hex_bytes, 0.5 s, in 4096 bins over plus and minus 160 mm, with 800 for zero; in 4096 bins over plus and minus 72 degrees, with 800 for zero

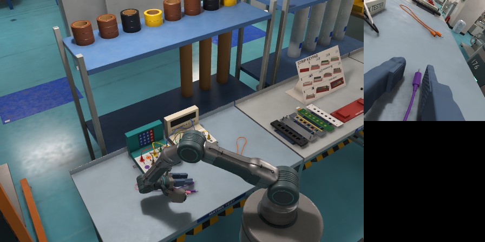R -4 1311 1135, 86 37 36, 45 -18 -88, 32. Base. Camera 1347, -2 63 78, 100 3 0

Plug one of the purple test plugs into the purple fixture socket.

76A8008D280F8087F8CD3800800800
